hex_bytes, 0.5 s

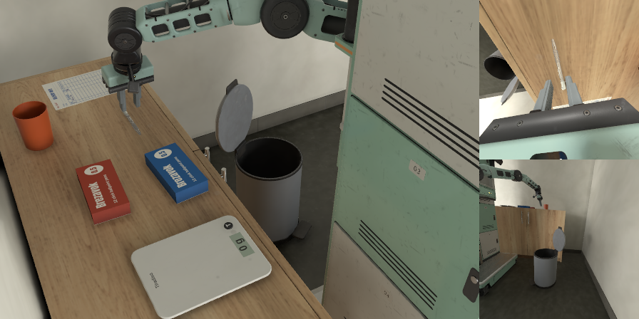R -284 731 1127, -13 97 20, -86 -1 -51, 25. Camera 1589, -1 63 78, 100 2 0

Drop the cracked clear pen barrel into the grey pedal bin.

82C8308B6800800800C51
